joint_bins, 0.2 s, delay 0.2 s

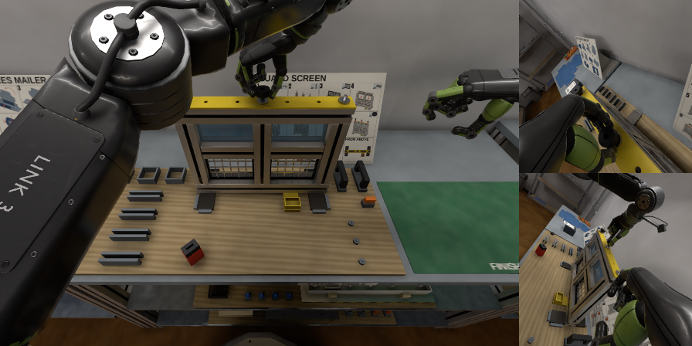R joints 78 75 -61 86 134 -76 -59, 463 -341 343, 12 32 -94, 32 88 35, 25, tips 16 19 106, 17 75 108, 6 44 74, -10 40 66, -22 39 59. L joints 111 -16 -104 36 84 -114 115, 568 -10 359, 0 0 -100, -30 -96 0, 25, tips 14 -26 124, 24 -66 125, 7 -67 125, -10 -43 56, -22 -42 51. Torso joints 460. Base. Head 0 49. Camera 102 -4 626, 66 0 -75, 0 -100 0

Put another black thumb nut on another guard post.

128 128 128 128 128 128 128 66 128 128 128 128 128 128 128 128 128 128 128 128 128 128 128 128 128 128 127 128 128 128 27 128 128 128 128 129 128 128 128 128 128 128 128 128 128 128 128 128 128 128 128 128
